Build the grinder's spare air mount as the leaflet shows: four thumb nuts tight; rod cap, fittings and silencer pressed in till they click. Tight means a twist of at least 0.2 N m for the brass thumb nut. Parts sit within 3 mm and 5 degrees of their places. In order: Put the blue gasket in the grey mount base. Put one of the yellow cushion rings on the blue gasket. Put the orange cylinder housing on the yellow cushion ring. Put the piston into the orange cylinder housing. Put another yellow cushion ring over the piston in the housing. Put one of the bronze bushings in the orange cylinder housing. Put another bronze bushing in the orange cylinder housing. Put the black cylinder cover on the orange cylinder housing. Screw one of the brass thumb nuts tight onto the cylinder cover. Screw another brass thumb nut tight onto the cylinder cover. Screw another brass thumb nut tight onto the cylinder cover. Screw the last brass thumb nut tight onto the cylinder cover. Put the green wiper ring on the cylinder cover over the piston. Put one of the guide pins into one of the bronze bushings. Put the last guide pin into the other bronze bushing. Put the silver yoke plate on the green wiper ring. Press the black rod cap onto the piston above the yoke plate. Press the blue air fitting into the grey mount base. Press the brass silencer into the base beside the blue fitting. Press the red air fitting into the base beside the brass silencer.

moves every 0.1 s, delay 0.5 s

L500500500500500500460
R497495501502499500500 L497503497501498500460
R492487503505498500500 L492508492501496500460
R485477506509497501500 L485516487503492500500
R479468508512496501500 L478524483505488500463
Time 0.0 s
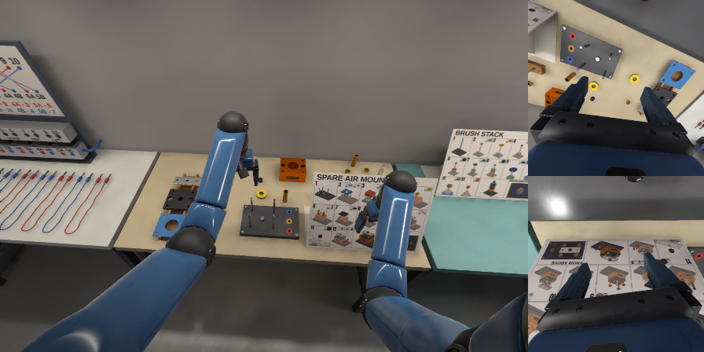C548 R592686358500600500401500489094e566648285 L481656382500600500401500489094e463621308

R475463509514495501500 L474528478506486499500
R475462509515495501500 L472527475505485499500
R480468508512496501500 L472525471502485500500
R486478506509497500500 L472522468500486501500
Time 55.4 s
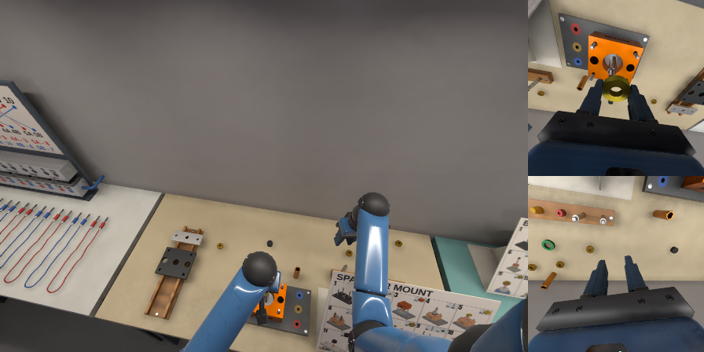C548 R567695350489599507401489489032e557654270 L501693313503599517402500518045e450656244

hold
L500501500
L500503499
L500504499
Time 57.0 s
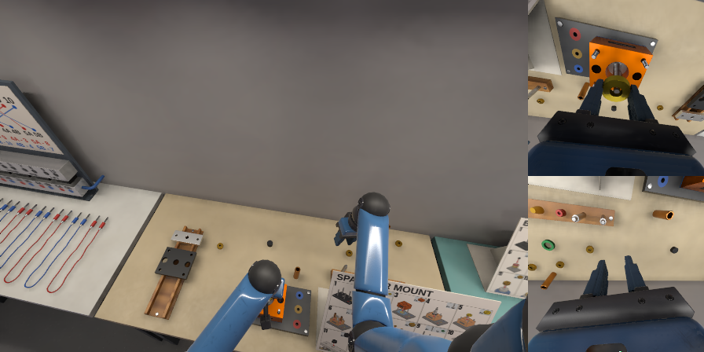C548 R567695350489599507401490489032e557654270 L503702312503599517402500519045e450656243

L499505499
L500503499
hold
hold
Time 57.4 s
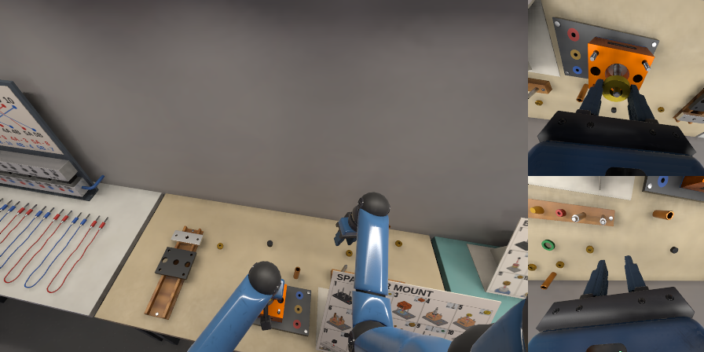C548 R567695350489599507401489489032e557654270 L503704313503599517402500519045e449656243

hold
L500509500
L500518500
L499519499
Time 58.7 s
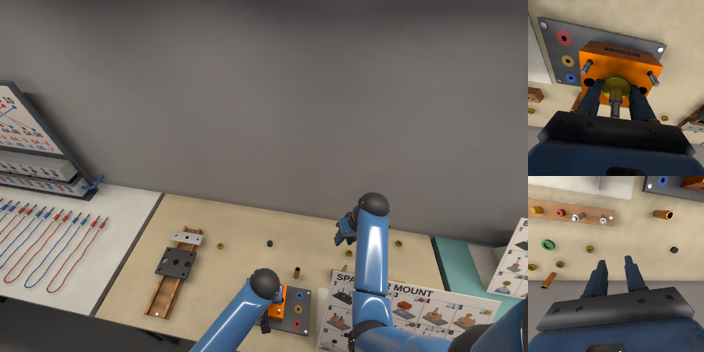C548 R567695350489599507401489489032e557654270 L503715313503599517402500519056e449656242

L500481500
L500473500
L500470500
L501472501499501500500
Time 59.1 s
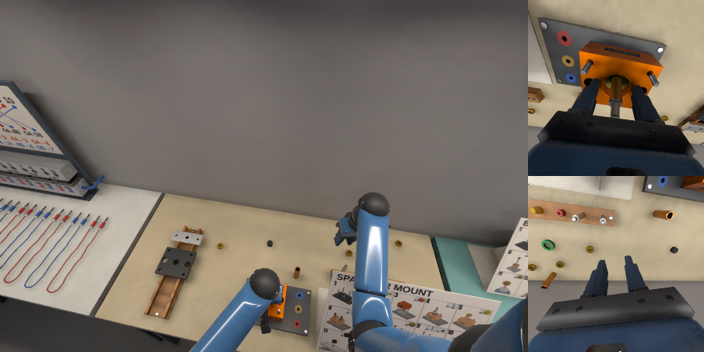C548 R567695350489599507401489489032e557654270 L503715313503599517402500519059e449656242

L503479504499502501483
L508490513499506502500
L515501522497511503500
L523511527496514504500
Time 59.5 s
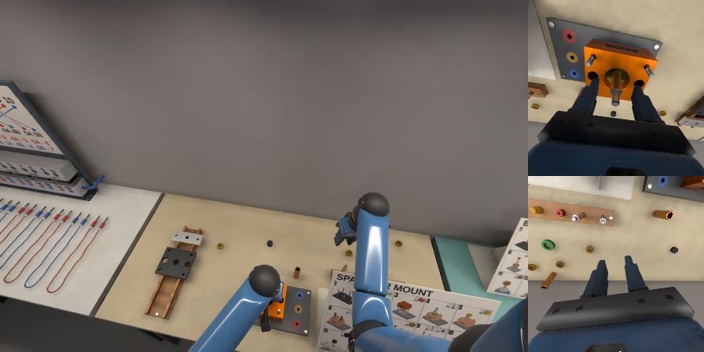C548 R567695350489599507401489489032e557654270 L503707313503599517402500519059e449656242

L529517529495516504500
L533519527494518503500
L535519525494518501500
L535519522495516500500
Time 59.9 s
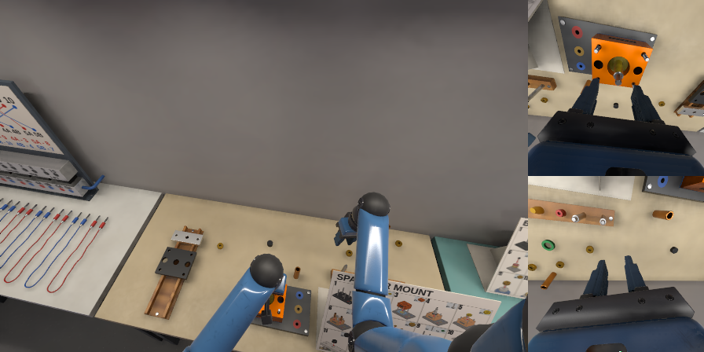C548 R567695350489599507401490489032e557654270 L505698315503599516403499524052e453656246

L531518519496514500500
L522516512497510500500
L512514507498506499500
L505508503
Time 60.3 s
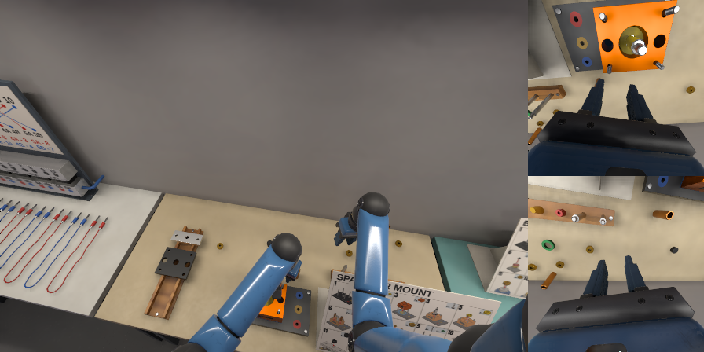C548 R567695350489599507401490489032e557654270 L517705327500600507412496547042e465651262

hold
hold
hold
hold
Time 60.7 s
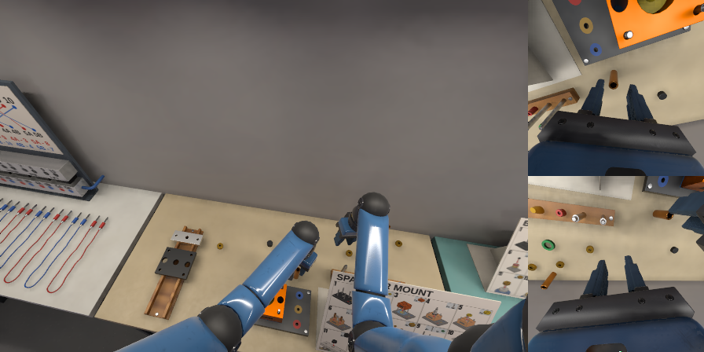C548 R567695350489599507401490489032e557654270 L529713336499600500423500564042e478641276

L500508499501500501500
L500515499
L500515500
L500512500
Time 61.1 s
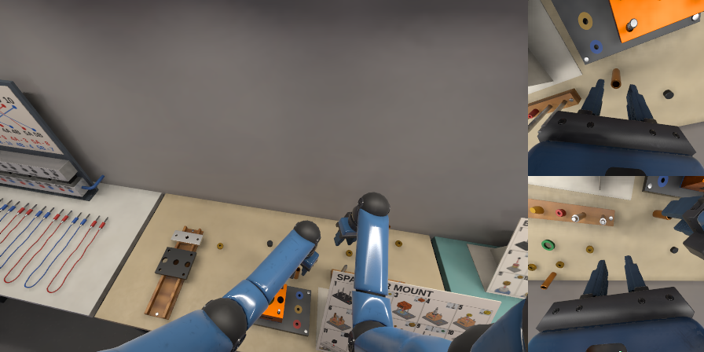C548 R567695350489599507401490489032e557654270 L531715336500600499425501566042e480640278

L499508500
hold
hold
L500499499500500500460
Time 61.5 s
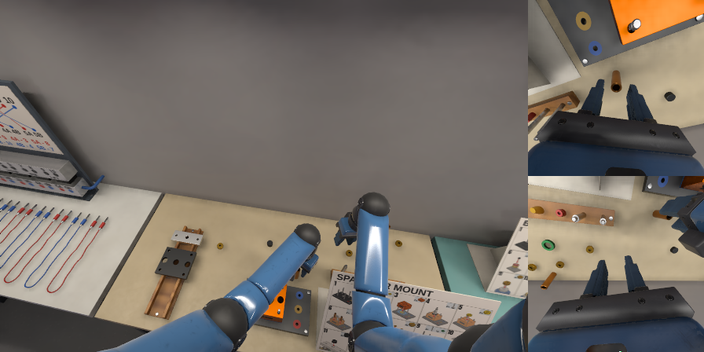C548 R567695350489599507401489489032e557654270 L531719336499600500425500566042e480640278

L500499499500500500460
L500500500500500500460
hold
hold
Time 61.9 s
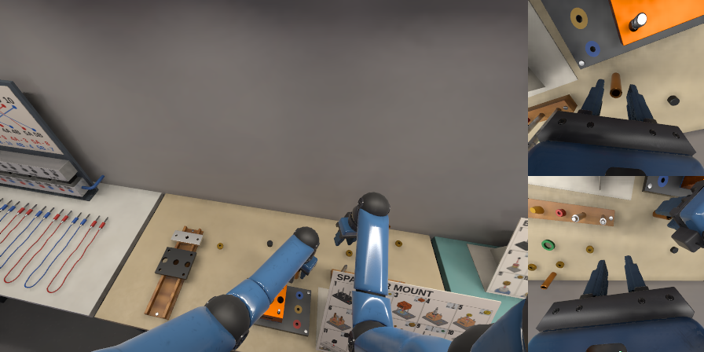C548 R567695350489599507401490489032e557654270 L531722336500600500425500566042e481639279

L500499500500500500470
hold
hold
hold
